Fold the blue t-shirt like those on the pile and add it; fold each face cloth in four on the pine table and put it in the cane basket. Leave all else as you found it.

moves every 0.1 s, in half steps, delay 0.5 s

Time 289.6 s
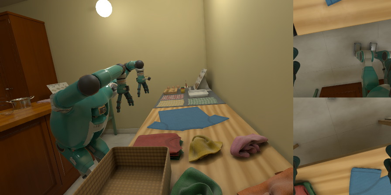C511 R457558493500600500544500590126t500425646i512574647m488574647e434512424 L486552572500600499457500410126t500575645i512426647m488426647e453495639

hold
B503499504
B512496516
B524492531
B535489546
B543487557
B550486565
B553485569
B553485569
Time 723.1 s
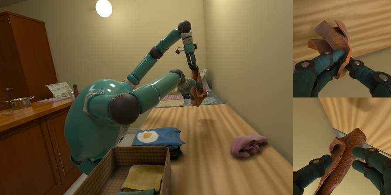C511 R558543461552545572418551526029t500476645i512523646m488523647e479529364 L570509493521597513546479586000t500509646i512496647m488497647e520477544

hold
R505508509
R510514518
R514520524
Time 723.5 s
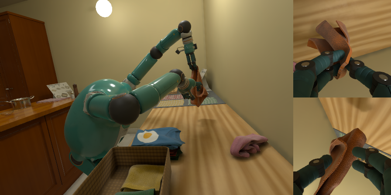C511 R558543461552545572418551526029t500476645i512523646m488523647e479529364 L570509493521597513546479586000t500509646i512496647m488497647e520477544

R516522529
R518522532
R520522533e528504521
R521522531
R520518529
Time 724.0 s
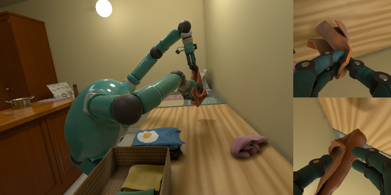C511 R560546465552545573418551526029t500476645i512523646m488523647e482531366 L570509493521597513546479586000t500509646i512496647m488497647e520477544

R518516523
R515512520
R508506510
R503502503
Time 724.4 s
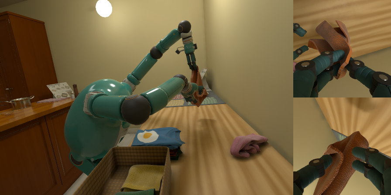C511 R564550471552545573418552526029t500476645i512523646m488523647e488533371 L570509493521597513546479586000t500509646i512496647m488497647e520477544

R500500500
hold
hold
hold
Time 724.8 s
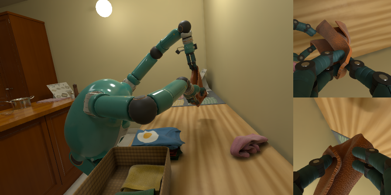C511 R567553476552545573418551526029t500476645i512523646m488523647e492534374 L570509493521597513546479586000t500509646i512496647m488497647e520477544

hold
R503498499t500503500i500498500m500498500
R504498500t500505500i500496500m500495500
R504498500t500505500i500496500
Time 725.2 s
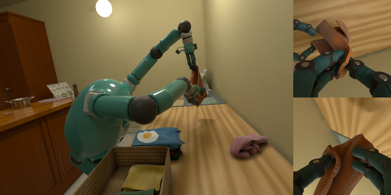C511 R567553476552545573418551526029t500476645i512523646m488523647e492534374 L570509493521597513546479586000t500509646i512496647m488497647e520477544

R505498498t500505500i500496500m500495500
R505496498t500505500i500496500m500495500
R504496500t500505500i500496500m500495500
Rt500505500i500496500m500495500
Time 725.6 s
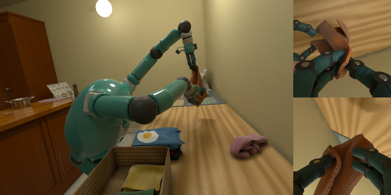C511 R568553476552545573418551526026t500479645i512522646m488521647e492534375 L570509493521597513546479586000t500509646i512496647m488497647e520477544

Rt500505500i500496500m500495500
Rt500505500i500496500m500495500
Rt500505500i500496500m500495500
Rt500505500i500495500m500495500
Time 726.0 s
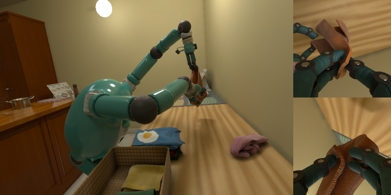C511 R569552475552545573418552526014t500485645i512517646m488515647e493534375 L570509493521597513546479586000t500509646i512496647m488497647e520477544

Rt500505500i500495500m500495500
Rt500505500i500495500m500494500
Rt500506499i500495500m500494499
Rt500504499i500495500m500492499
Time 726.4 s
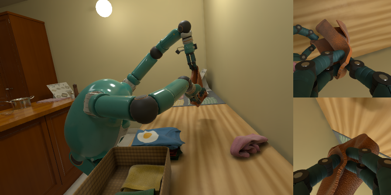C511 R569552475552545573418552526003t500490646i512512646m488510647e493534375 L570509493521597513546479586000t500509646i512496647m488497647e520477544

Rt500502498i500494499m500496498
Ri500493499
Rt500505498i500497499m500495498
Rt500511496i500494497m500491497
Rt500517492i500489494m500487494
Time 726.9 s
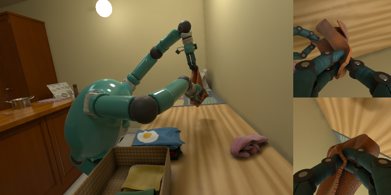C511 R569552475552545573418552526000t500492647i512508648m488507649e493534375 L570509493521597513546479586000t500509646i512496647m488497647e520477544

Rt500520490i500486493m500483492
hold
hold
hold
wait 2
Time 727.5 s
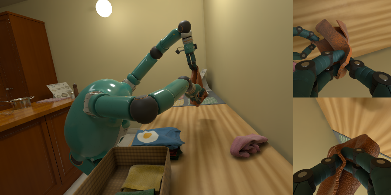C511 R569552475552545573418552526000t500493646i512506647m488506648e493534375 L570509493521597513546479586000t500509646i512496647m488497647e520477544

hold
hold
hold
hold
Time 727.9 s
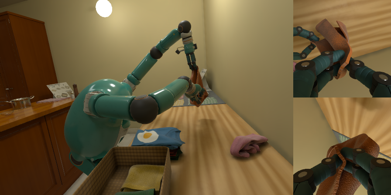C511 R569552475552545573418552526000t500493646i512506647m488506648e493534375 L570509493521597513546479586000t500509646i512496647m488497647e520477544

hold
hold
hold
hold
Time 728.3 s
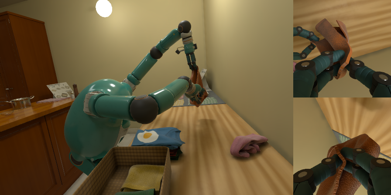C511 R569552475552545573418552526000t500493646i512506647m488506648e493534375 L570509493521597513546479586000t500509646i512496647m488497647e520477544

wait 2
R501494494497502503500 L501500503502506501500
R499488488491504505500 L504500506503514499500e495496506
R498484486487506505500 L507500510503518497500
R498482484486506507500 L506500511503522497500
R499478482483506508500 L508500512503524499500
R498478479482508510500 L508502512503526499500
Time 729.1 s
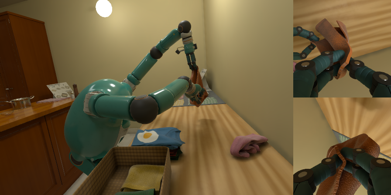C511 R569551474552547571418551526000t500493646i512506647m488506648e493534375 L570509493521597513549478585000t500509646i512496647m488497647e520477544

R498478479481510509500 L508502512503528497500
R498476479481510509500 L508502512504530495500
R498474479480508511500 L509504513503532497500
R498474479477508512500 L510506511505534498500
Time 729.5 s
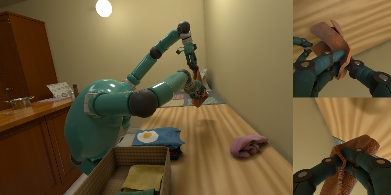C511 R569548471552556564417550524000t500493646i512506647m488506648e493527376 L572509495524596512560476576000t500509646i512496647m488497647e519477548

R498474479475510511500 L510512511506534496500
R498474479476510509500e507452527 L508518512504534495500
R498474479478510510500 L508522512503536497500
R499472482477512512500 L507524508505536498500e514526528
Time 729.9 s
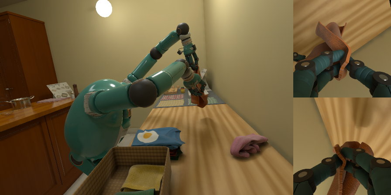C511 R568542465552570549415547523000t500493646i512506647m488506648e494519379 L574510498529595508577472557000t500509646i512496647m488497647e520478553

R500476485477512512500 L508526506505534498500
R500478485478510510500 L507524503503534497500
R499478488478508510500 L505522502504532495500
R500480491479508508500 L504524502505530498500
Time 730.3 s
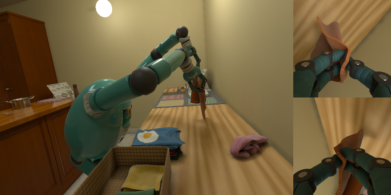C511 R568537460549581532413544521000t500493646i512506647m488506648e495510384 L576514501533594503589468533000t500509646i512496647m488497647e521480560

R501482492481510509500 L506524501503528497500
R503484493481510509500 L507526499503528497500
R502488495483508508500 L504524500503526497500
R502490495484506506500 L503520499503522499500
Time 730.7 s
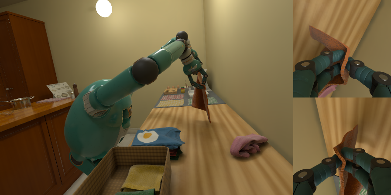C511 R568532457544588516411541521000t500493646i512506647m488506648e498502392 L577519501535594499593465511000t500509646i512496647m488497647e523485565

R502490496487506505500 L503518499503520499500
R501492498489506504500 L503516499501516498500
R501494498 L502510501501510498500
R501498498497500501500
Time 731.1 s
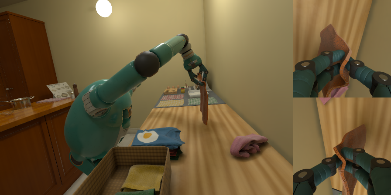C511 R568529455539592500410538521000t500493646i512506647m488506648e500498400 L579524501536593494593463491000t500509646i512496647m488497647e524489569

hold
hold
hold
hold
